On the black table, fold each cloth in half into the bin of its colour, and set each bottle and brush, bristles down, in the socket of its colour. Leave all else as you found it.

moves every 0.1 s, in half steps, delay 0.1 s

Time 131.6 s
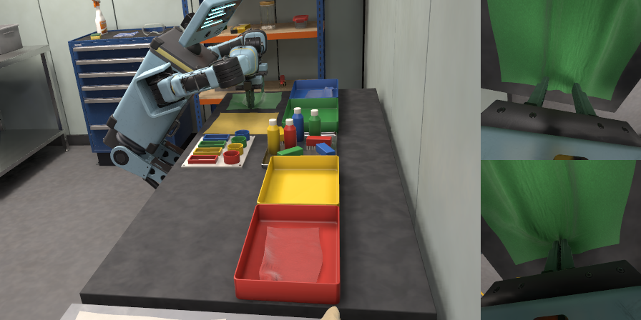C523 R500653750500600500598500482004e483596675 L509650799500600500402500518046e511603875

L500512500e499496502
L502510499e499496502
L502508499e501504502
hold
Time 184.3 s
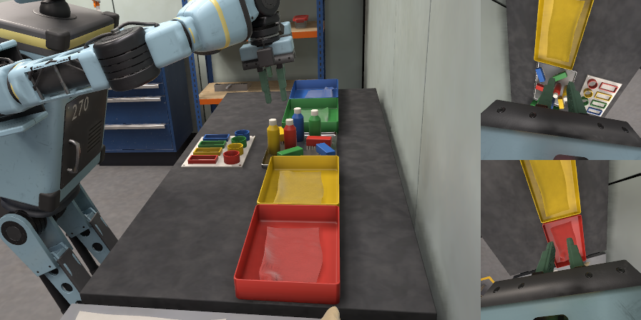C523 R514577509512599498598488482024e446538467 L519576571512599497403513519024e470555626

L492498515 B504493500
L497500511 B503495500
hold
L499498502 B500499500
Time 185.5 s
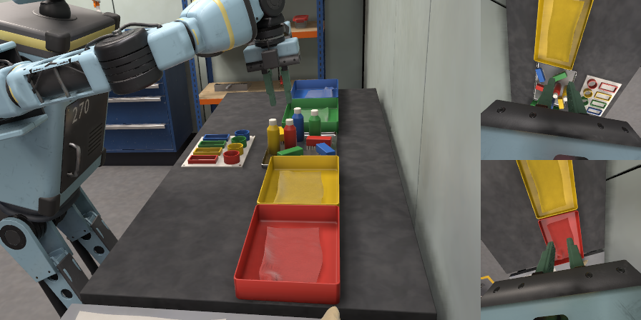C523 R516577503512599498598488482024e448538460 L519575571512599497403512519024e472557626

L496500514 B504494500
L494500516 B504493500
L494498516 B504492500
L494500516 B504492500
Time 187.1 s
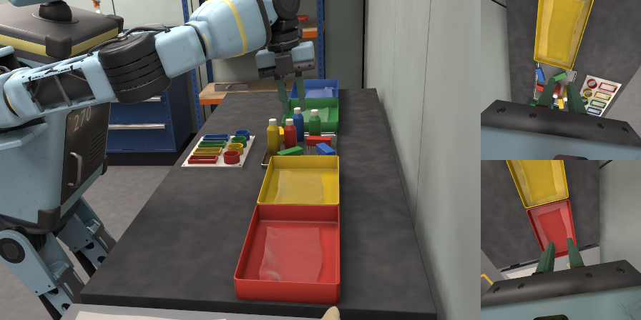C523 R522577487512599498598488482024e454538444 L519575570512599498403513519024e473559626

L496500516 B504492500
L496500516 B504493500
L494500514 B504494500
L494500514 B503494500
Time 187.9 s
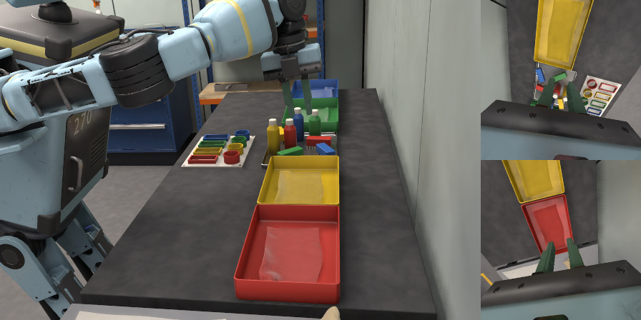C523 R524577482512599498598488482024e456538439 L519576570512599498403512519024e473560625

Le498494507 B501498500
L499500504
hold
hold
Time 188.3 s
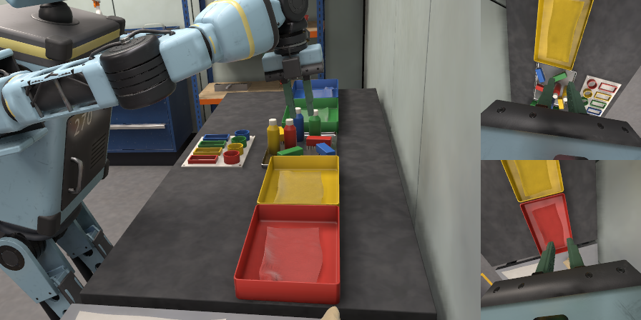C523 R525577480512599498598488482024e456538438 L519576570512599498403512519024e473559626

hold
hold
hold
hold
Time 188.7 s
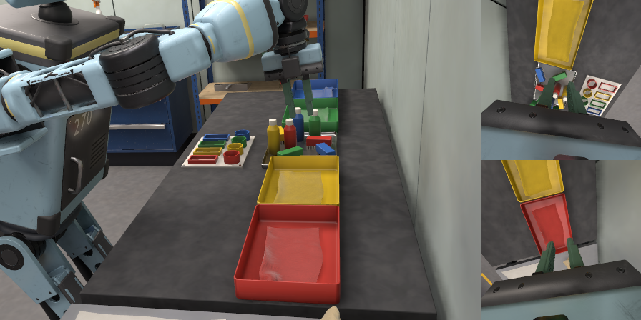C523 R524577481512599498598488482024e456538438 L519575570512599498403512519024e473559626

hold
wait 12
L500502506500494500526
L499506513500488500500e494494514
L497512519498482501500e488486524
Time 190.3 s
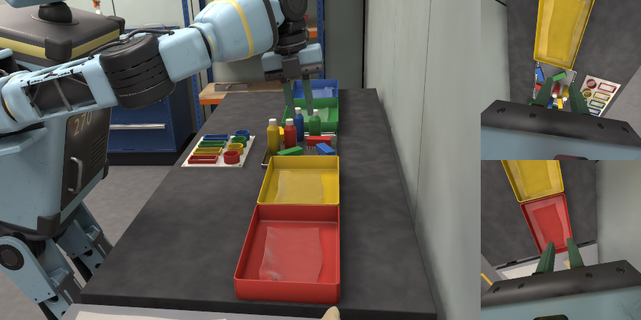C523 R524577481512599498598488482024e456538438 L519576571512599498402512516040e473559626

L494514524499478502500e484484532
L494516531499472502500e484486532
L495520535499468502500e481490535
L496518537499466502500e479486535
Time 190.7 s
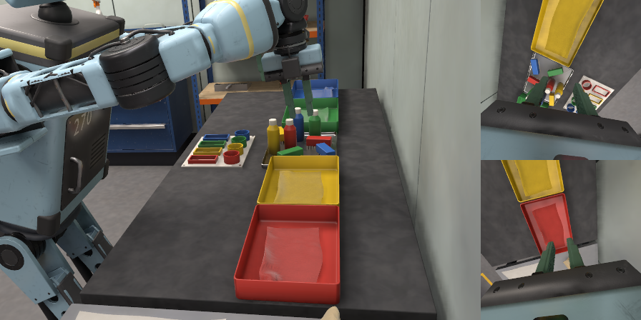C523 R524577481512599498598488482024e456538438 L518580578511599500401511493050e469556634

L493520535499466502500e478486533
L493522535499466502500e478490531
L496520537499466502500e479498529
L496520537499466502500
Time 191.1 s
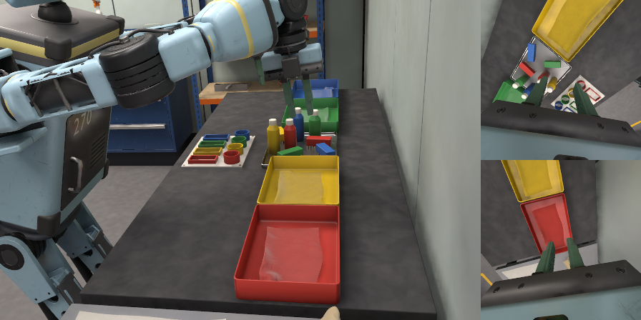C523 R524577481512599498598488482024e456538438 L516584585509600501405509471050e465554639

L493522535499468502500
L493518535498468501500
L494520537498466501500
L496520537499466502500
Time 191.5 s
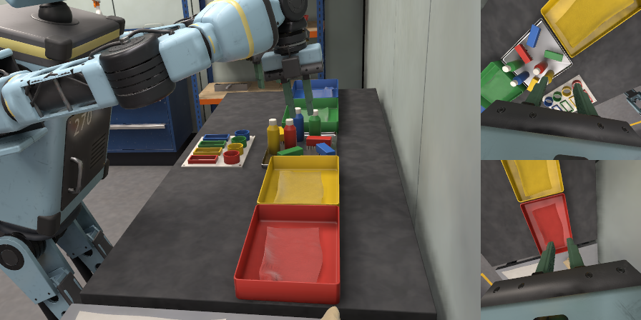C523 R524577481512599498598488482024e456538438 L515589594507600501417507445050e460556646

L496522537499466502500
L495522535499466502500
L493520535499466502500
L493520535499466502500
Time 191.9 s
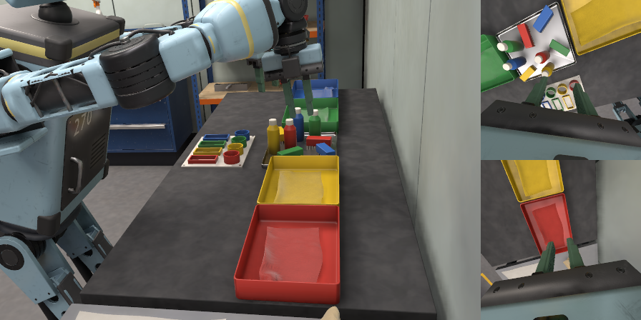C523 R524577481512599498598488482024e456538438 L514593601505600502431505427050e457557649

L493520535499466502500
L494520537499466502500
L496520537499466502500
L495520535498466501500e478498519
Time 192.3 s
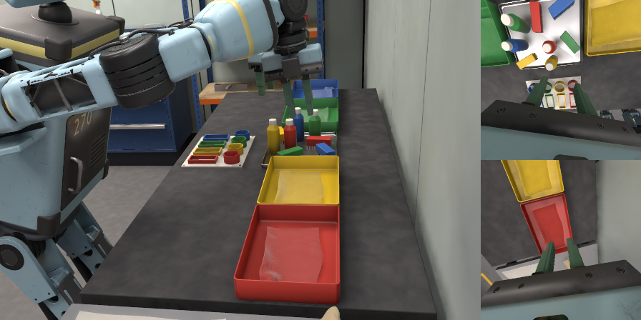C523 R524577481512599498598488482024e456538438 L513598610502600501456502410050e452559654

L493520533498468501500
L495518533499470502500
L496518528499474502500
L497512519499482502500
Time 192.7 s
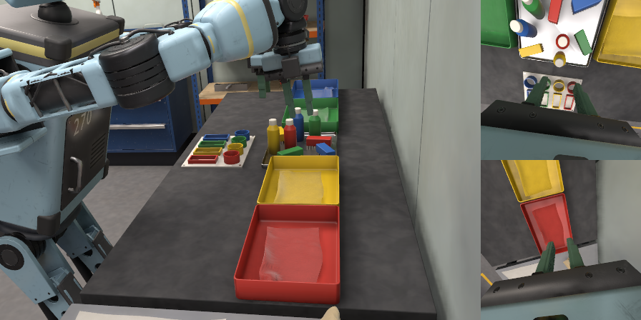C523 R524577481512599498598488482024e456538438 L512602616501600500475501403050e449559657

L497508513500488500500
L498504507500492500500
hold
hold
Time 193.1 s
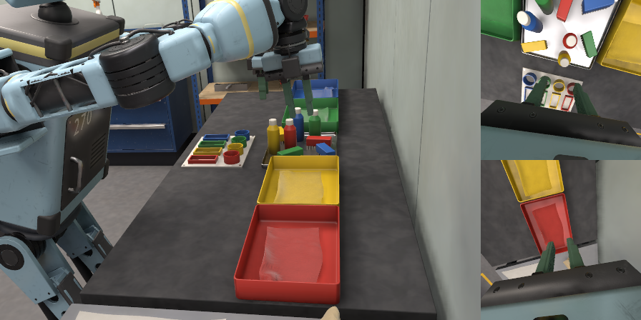C523 R524577481512599498598488482024e456538438 L511603618500600500484500401050e447560658

hold
L508518498
L515538494
L519548493
L519546493
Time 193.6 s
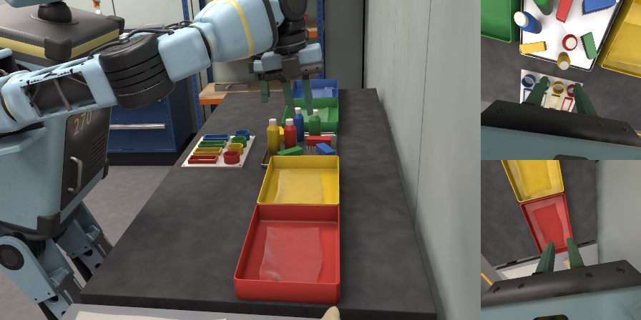C523 R524577481512599498598488482024e456538438 L513608618500600500484500401050e449562657

L517546495
L515542496
L509526495
hold
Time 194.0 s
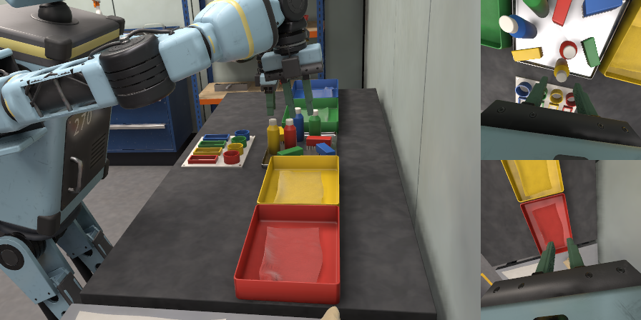C523 R524577481512599498598488482024e456538438 L517617616500600500484500401050e450565655

hold
hold
L500512500
L500524500
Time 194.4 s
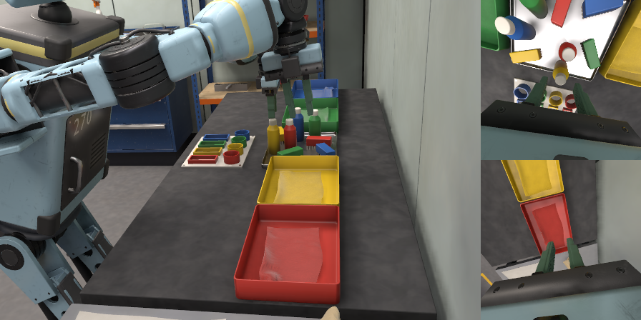C523 R524577481512599498598488482024e456538438 L517619616500600500484500401050e451566654

L502530499
L502528499
L500530500
L500528500
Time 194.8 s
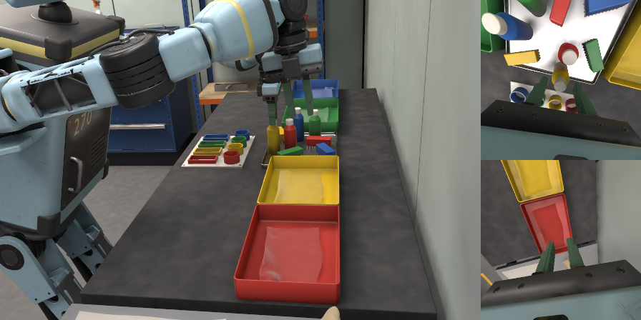C523 R524577481512599498598488482024e456538438 L517626616500600500484500401050e451568654

L500516500e502498499
hold
hold
L500500500
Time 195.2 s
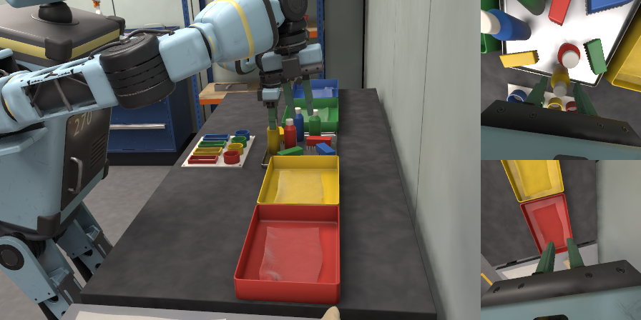C523 R524577481512599498598488482024e456538438 L517628616500600500484500401050e451568654

L500500500500502500495
hold
L500500500500500500495
hold
L500500500500500500495
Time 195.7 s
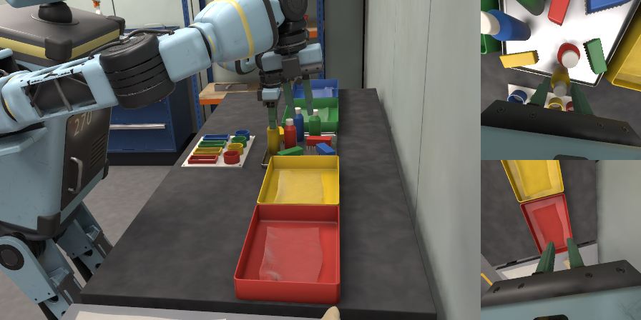C523 R524577481512599498598488482024e456538438 L517628616500600500483500401040e451568654

hold
L500500500500500500495
hold
L500500500500500500495
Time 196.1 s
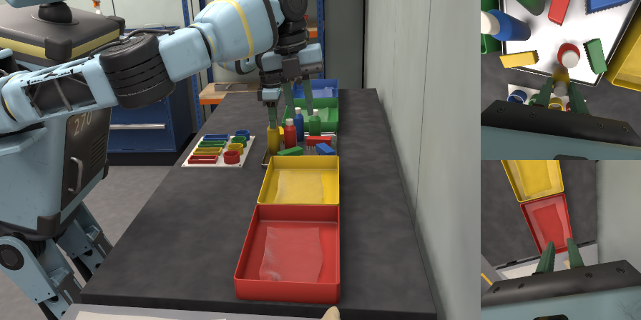C523 R524577481512599498598488482024e456538438 L517628616500600500483500401030e451568654

hold
L500500500500500500495
hold
L500500500500500500495
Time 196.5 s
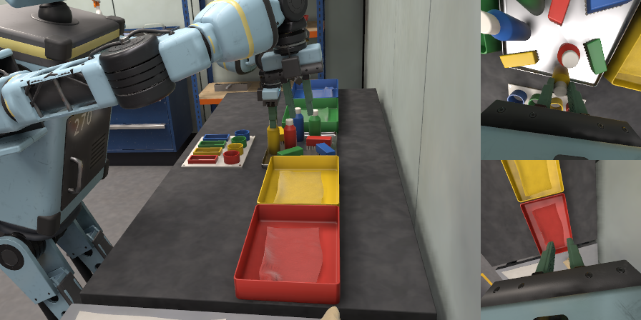C523 R524577481512599498598488482024e456538438 L517628616500600500483500401026e451568654

L500502500500500500504
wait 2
L500492500
L500482500
L498470501500500500504
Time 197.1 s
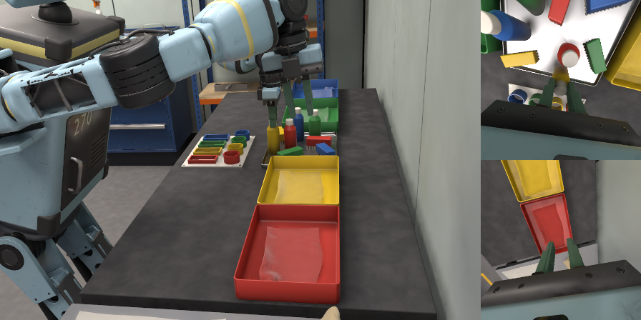C523 R524577481512599498598488482024e456538438 L517626616500600500483500401023e451567654

L494464500
L485464500
L478464502
L464468504
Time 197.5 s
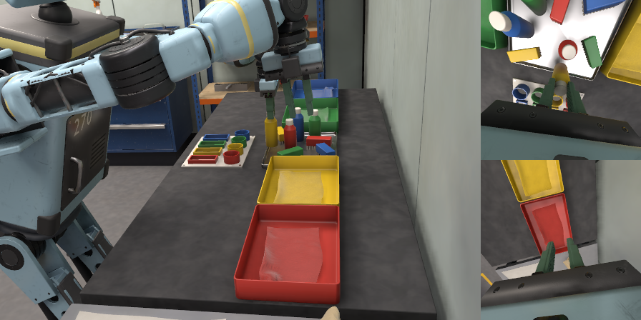C523 R524577481512599498598488482024e456538438 L515619616500600500483500401023e450566655

L453474503
L447482505
L449490504
L449496504
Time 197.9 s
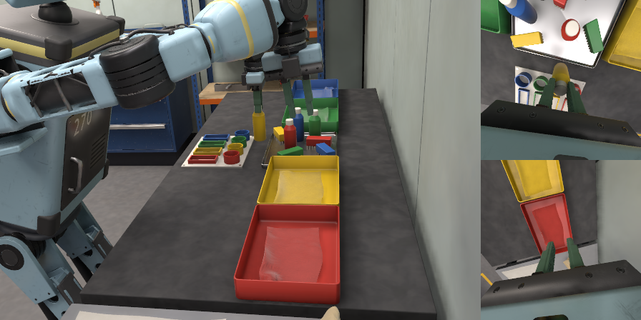C523 R524577481512599498598488482024e456538438 L503614617500600500483500401023e441563662

L451498503
L451500503
L451502502
L455504502
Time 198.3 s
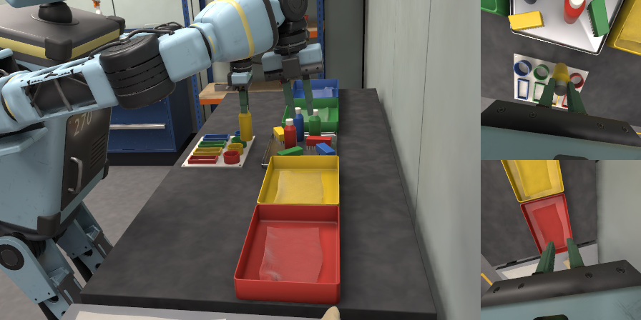C523 R524577481512599498598488482024e456538438 L494614618500600500483500401023e435561665

L461504503
L470504502
L478504502
L490502501
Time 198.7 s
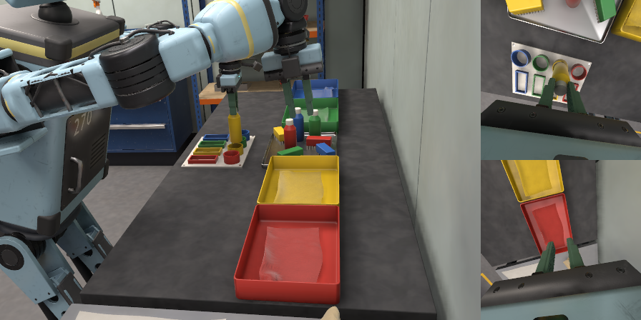C523 R524577481512599498598488482024e456538438 L486615618500600500483500401023e429560668

hold
hold
L498504501
L496510501
L494512502
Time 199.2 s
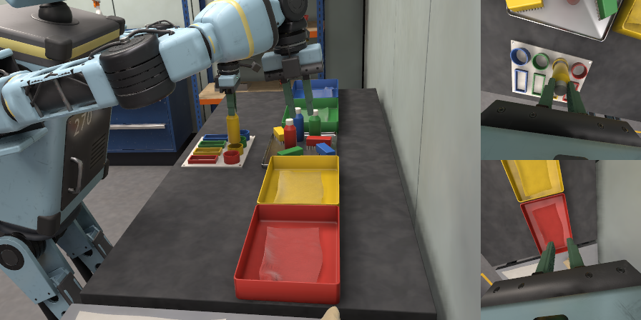C523 R524577481512599498598488482024e456538438 L485616619500600500483500401023e427560669

L494512502
L496516499
L498522499
L500526500
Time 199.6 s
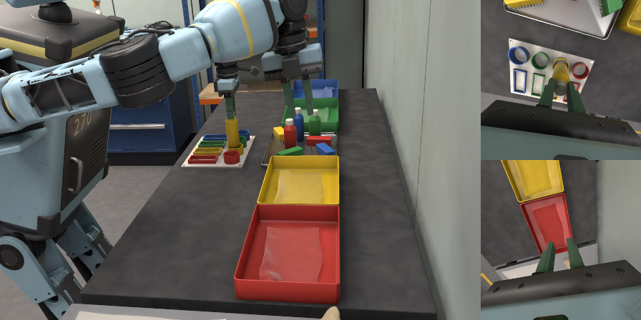C523 R524577481512599498598488482024e456538438 L484619619500600500483500401023e427560669

L498532501500500500500
L496544501
L494554500
L490554501
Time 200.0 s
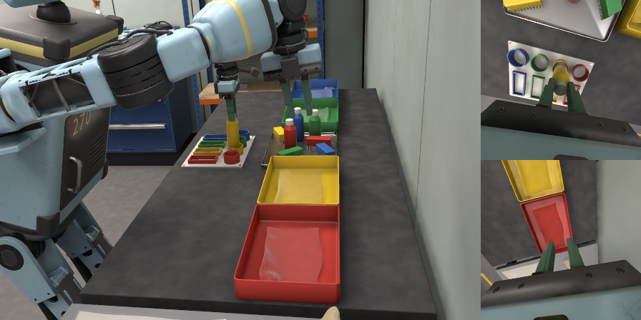C523 R524577480512599498598488482024e456538438 L485620619503600500483501401024e427560669

L487554499500500506504
R505500503 L503502503500500500504
hold
hold
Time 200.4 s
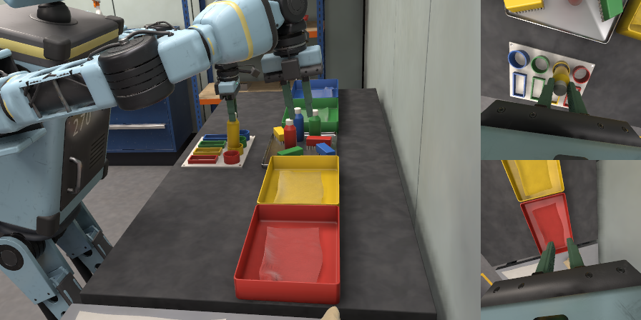C523 R525579480512599498598488482024e456539438 L486620619503600501483501401024e427560669

L498500501500500500504
hold
L498496501501500502500
L496492499501500504500
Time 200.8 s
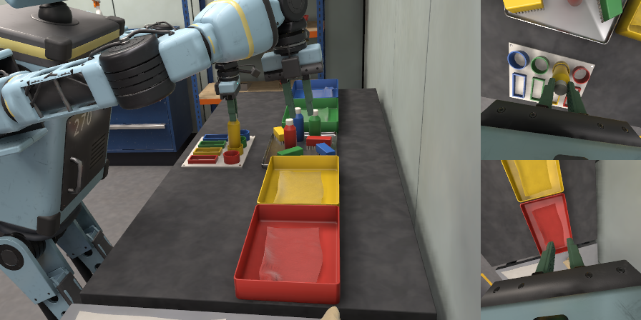C523 R524577480512599498598488482024e456538438 L486621619503600500483501401023e426560669

L495488497501500504500
L492488494501500504500
L493490496
hold
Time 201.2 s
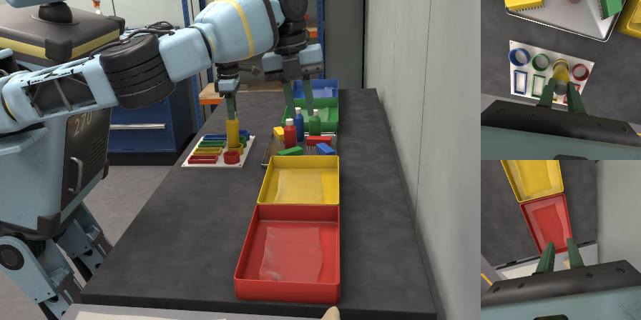C523 R524577480512599498598488482024e456538438 L484618619500600501483501401023e427560669

L500500500498500501500
hold
hold
L502500499499500498500
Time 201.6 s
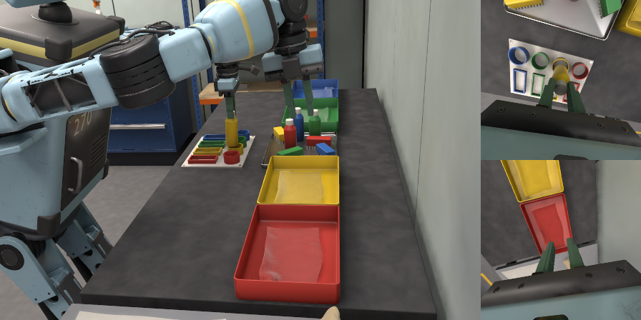C523 R525577481512599498598488482024e456538438 L484618619500600500483500401023e427560669

L504500501501500496500
L504500501501500496500
L504500501499500496500
L502504501
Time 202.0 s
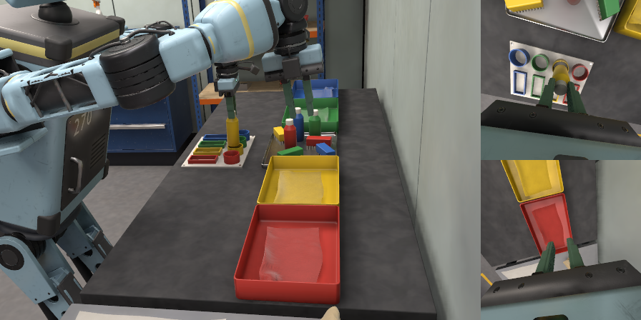C523 R525577481512599498598488482024e456538438 L485618619503600500483501401023e426560669

L500510500
L500514500
L500512500
L500506500
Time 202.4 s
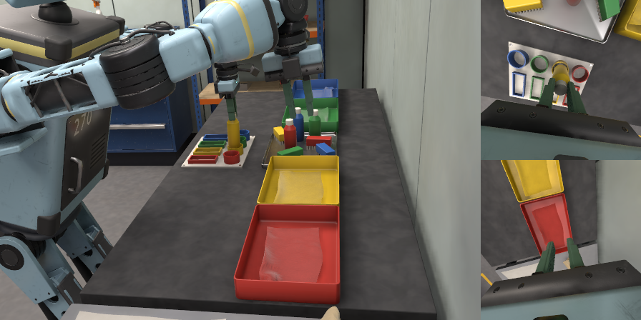C523 R525577481512599498598488482024e456538438 L486620619503600500483500401023e426560669

hold
hold
L500508500
L500516500
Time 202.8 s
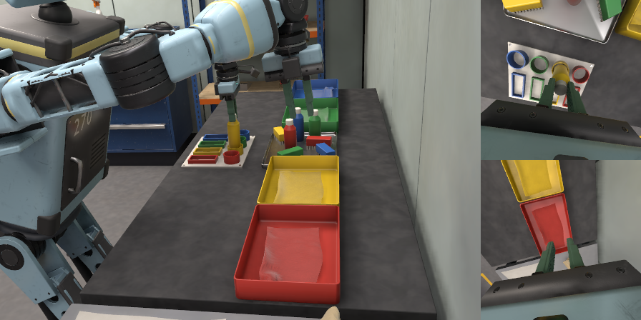C523 R525577481512599498598488482024e456538438 L486621619504600500483501401023e426560669

L500518500
L498518501
L498518501
L500516500
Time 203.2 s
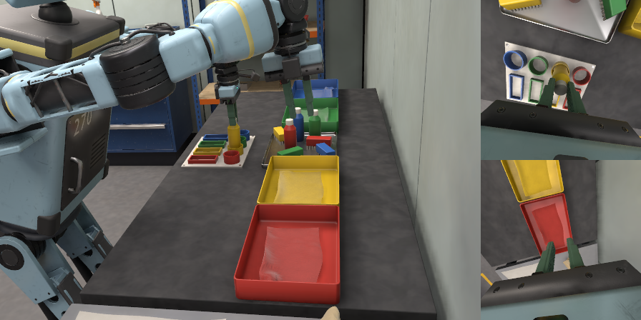C523 R525577481512599498598488482024e456538438 L485625619503600500483500401023e426561669

hold
L500506500
hold
hold
L500504500500500500521
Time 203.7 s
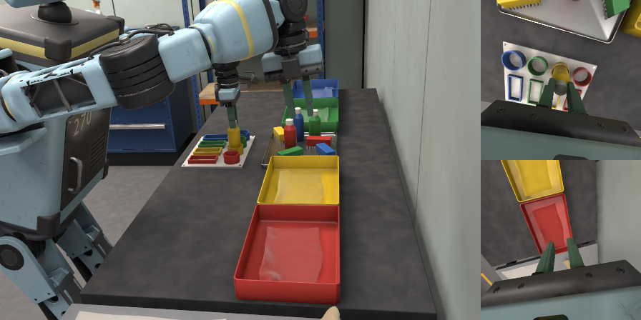C523 R524577480512599498598488482024e456539438 L485626619504600500483501401023e426561669

L500500500
hold
hold
hold
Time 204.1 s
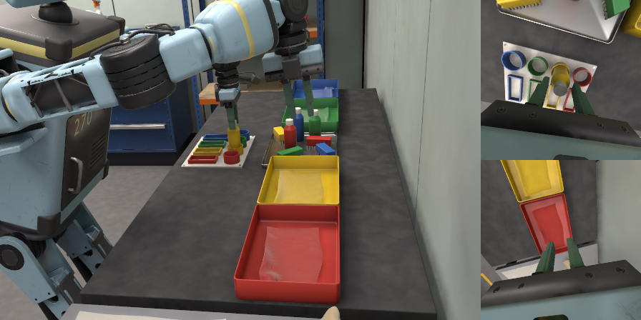C523 R525577481512599498598488482024e456539438 L485626619504600500483501401044e426561669

hold
L500488500
L500476500501500502500
L500464500501500504500
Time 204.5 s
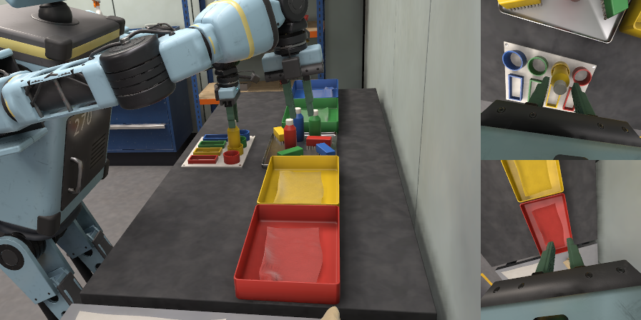C523 R525577481512599498598488482024e456538438 L485623619503600500483501401044e426561669

L500462500502500506500
L510468499
L522478498
L542486494501500502500
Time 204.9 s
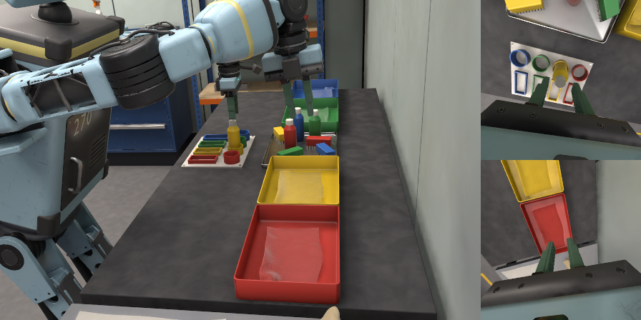C523 R524577480512599498598488482024e456538438 L488617619501600501483501401044e429561668

L560490491
L573494492e556512470
R500500500 L574496491e555506468
L571498492
